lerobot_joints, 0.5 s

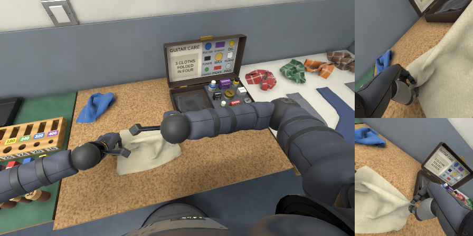R joints 60 24 -86 125 25 -104 95, 418 -24 113, 0 0 -100, 100 -8 0, 0, tips 15 39 123, 16 54 124, 7 45 62, -11 43 56, -22 42 51. L joints 39 58 -78 125 13 -64 74, 420 194 13, 0 0 -100, -99 10 0, 0, tips 16 -39 121, 17 -56 122, 6 -44 69, -10 -40 61, -21 -40 55. Torso joints 746. Base. Head -8 55. Camera 122 -10 626, 57 -8 -82, -14 -99 0
{"right_j1.pos": 59.9, "right_j2.pos": 23.8, "right_j3.pos": -85.8, "right_j4.pos": 124.9, "right_j5.pos": 25.4, "right_j6.pos": -104.1, "right_j7.pos": 94.9, "right_grip.pos": 0, "right_thumb_x.pos": 15.5, "right_thumb_y.pos": 39.4, "right_thumb_z.pos": 123.2, "right_index_x.pos": 16.4, "right_index_y.pos": 54.1, "right_index_z.pos": 124.2, "right_middle_x.pos": 6.9, "right_middle_y.pos": 44.7, "right_middle_z.pos": 62.2, "right_ring_x.pos": -10.5, "right_ring_y.pos": 43.0, "right_ring_z.pos": 55.9, "right_little_x.pos": -22.3, "right_little_y.pos": 41.9, "right_little_z.pos": 50.5, "left_j1.pos": 38.7, "left_j2.pos": 58.2, "left_j3.pos": -78.4, "left_j4.pos": 125.2, "left_j5.pos": 13.5, "left_j6.pos": -64.5, "left_j7.pos": 74.0, "left_grip.pos": 0, "left_thumb_x.pos": 16.1, "left_thumb_y.pos": -38.6, "left_thumb_z.pos": 120.7, "left_index_x.pos": 17.1, "left_index_y.pos": -55.6, "left_index_z.pos": 121.6, "left_middle_x.pos": 6.3, "left_middle_y.pos": -43.9, "left_middle_z.pos": 68.8, "left_ring_x.pos": -9.7, "left_ring_y.pos": -40.0, "left_ring_z.pos": 60.8, "left_little_x.pos": -21.0, "left_little_y.pos": -40.0, "left_little_z.pos": 55.4, "t1.pos": 745.7, "forward.pos": 0.0, "left.pos": 0.0, "turn_left.pos": 0.0, "pan.pos": -8.0, "tilt.pos": 54.9}

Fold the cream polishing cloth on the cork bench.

{"right_j1.pos": 59.9, "right_j2.pos": 23.7, "right_j3.pos": -85.8, "right_j4.pos": 124.8, "right_j5.pos": 25.5, "right_j6.pos": -104.0, "right_j7.pos": 94.8, "right_grip.pos": 0, "right_thumb_x.pos": 19.5, "right_thumb_y.pos": 68.5, "right_thumb_z.pos": 108.9, "right_index_x.pos": 22.7, "right_index_y.pos": 26.4, "right_index_z.pos": 109.0, "right_middle_x.pos": 6.9, "right_middle_y.pos": 44.8, "right_middle_z.pos": 62.2, "right_ring_x.pos": -10.7, "right_ring_y.pos": 43.2, "right_ring_z.pos": 55.8, "right_little_x.pos": -22.0, "right_little_y.pos": 41.9, "right_little_z.pos": 50.4, "left_j1.pos": 38.7, "left_j2.pos": 58.2, "left_j3.pos": -78.4, "left_j4.pos": 125.2, "left_j5.pos": 13.5, "left_j6.pos": -64.4, "left_j7.pos": 74.0, "left_grip.pos": 18, "left_thumb_x.pos": 14.7, "left_thumb_y.pos": -24.3, "left_thumb_z.pos": 124.4, "left_index_x.pos": 14.2, "left_index_y.pos": -69.7, "left_index_z.pos": 125.6, "left_middle_x.pos": 6.4, "left_middle_y.pos": -43.9, "left_middle_z.pos": 71.5, "left_ring_x.pos": -9.6, "left_ring_y.pos": -40.8, "left_ring_z.pos": 65.3, "left_little_x.pos": -20.8, "left_little_y.pos": -39.7, "left_little_z.pos": 57.9, "t1.pos": 745.7, "forward.pos": 0.0, "left.pos": 0.0, "turn_left.pos": 0.0, "pan.pos": -8.2, "tilt.pos": 54.9}
